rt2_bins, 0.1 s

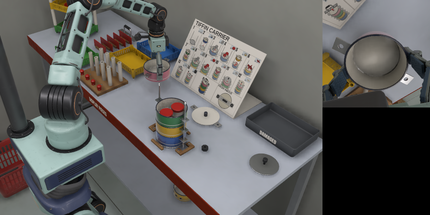R 575 227 111, 1 2 -100, -46 -89 -2, 119. Base. Camera -271 -872 1011, 48 61 -63, 78 -62 0

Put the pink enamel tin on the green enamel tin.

0 121 115 140 127 128 144 52 128 128 128
